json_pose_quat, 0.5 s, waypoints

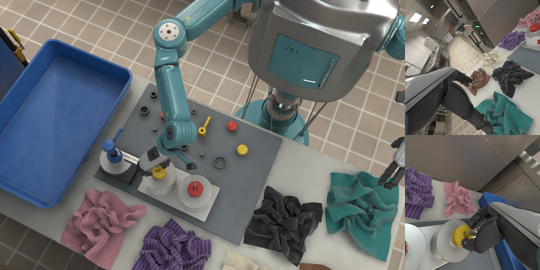R 619 -277 1073, -7 3 -100, 68 -73 -7, 32, tips 15 25 124, 23 72 125, 6 71 125. L 381 318 1243, 0 0 -100, -100 0 0, 96, tips 15 12 123, 21 -106 124, 4 -106 125. Base. Camera 868 -6 2198, -34 -16 -93, -43 90 0
{"right": {"position": [0.619, -0.277, 1.073], "rotation": [0.027, -0.930, -0.366, 0.026], "gripper": 0.032, "thumb": [0.015, 0.025, 0.124], "index": [0.023, 0.072, 0.125], "middle": [0.006, 0.071, 0.125]}, "left": {"position": [0.381, 0.318, 1.243], "rotation": [0.001, 0.707, -0.707, 0.000], "gripper": 0.096, "thumb": [0.015, 0.012, 0.123], "index": [0.021, -0.106, 0.124], "middle": [0.004, -0.106, 0.125]}, "base": [0.000, 0.000, 0.000]}

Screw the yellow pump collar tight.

{"right": {"position": [0.618, -0.277, 1.073], "rotation": [0.013, -0.614, -0.788, 0.038], "gripper": 0.033, "thumb": [0.015, 0.022, 0.125], "index": [0.023, 0.072, 0.126], "middle": [0.006, 0.071, 0.126]}, "left": {"position": [0.381, 0.318, 1.244], "rotation": [0.000, 0.707, -0.707, 0.000]}}
